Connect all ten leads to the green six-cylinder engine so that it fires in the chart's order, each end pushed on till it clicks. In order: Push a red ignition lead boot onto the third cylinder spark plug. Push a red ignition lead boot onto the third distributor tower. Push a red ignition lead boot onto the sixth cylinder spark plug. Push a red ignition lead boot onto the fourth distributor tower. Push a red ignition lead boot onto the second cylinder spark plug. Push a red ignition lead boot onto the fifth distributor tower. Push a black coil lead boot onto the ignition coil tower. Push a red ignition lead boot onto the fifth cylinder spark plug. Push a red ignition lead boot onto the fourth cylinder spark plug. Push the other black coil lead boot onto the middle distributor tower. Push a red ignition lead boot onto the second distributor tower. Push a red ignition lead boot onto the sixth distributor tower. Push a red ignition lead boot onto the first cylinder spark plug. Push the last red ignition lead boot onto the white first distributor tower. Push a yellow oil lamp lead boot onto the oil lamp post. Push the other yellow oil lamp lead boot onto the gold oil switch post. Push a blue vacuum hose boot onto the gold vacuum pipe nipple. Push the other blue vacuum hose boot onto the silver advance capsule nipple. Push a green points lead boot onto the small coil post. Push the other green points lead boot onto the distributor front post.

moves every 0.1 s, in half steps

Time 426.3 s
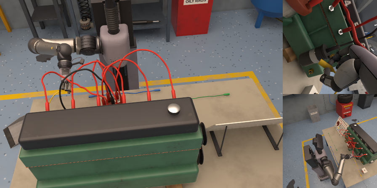C547 R407713461484591461531467411001t515529590i516547591m505538553r492536547e351703543

R475476518463476529500
R475476518463476531500
R477478517465476533500
R477478517466476534500
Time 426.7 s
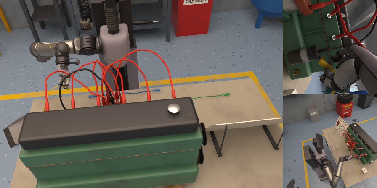C547 R402709463477578442548458423001t515529590i516547591m505538553r492536547e348713548

R477478517466478534500
R475478518468480535500t502509496i502491495
R475480518466482537500t501505498i501494497
R474480517468482538500t500506498i500493497
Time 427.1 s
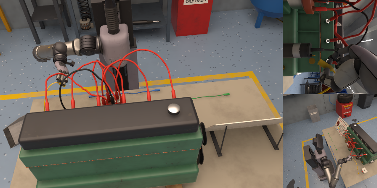C547 R398706465470561427564456437002t515528590i517547592m505538553r492536547e347723554

R475480515466484540500
R475480515468486541500
R475480515468488541500
R475480515468488541500
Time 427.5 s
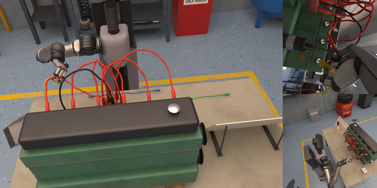C547 R394702468465541415578462450002t514528590i515547592m505538553r492536547e348732559

R475480515468490541500
R474480514469492542500
R474480514469494542500
R474480514471496544500
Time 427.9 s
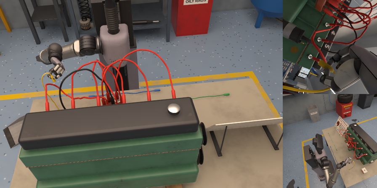C547 R390698470463518409587473459002t514528590i515547592m505538553r492536547e350739564

R475482512471496544500
R475480512470498545500
R474482511468500544500
R472480513468502544500
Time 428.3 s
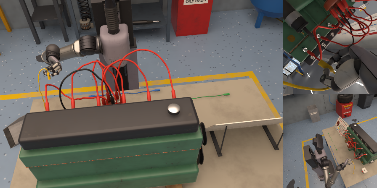C547 R385695472462494407592488463002t514528590i515547592m505538553r492536547e352744569

R472480513469504542500
R474480511469506542500
R475482510471506541500
R480486507477506531500
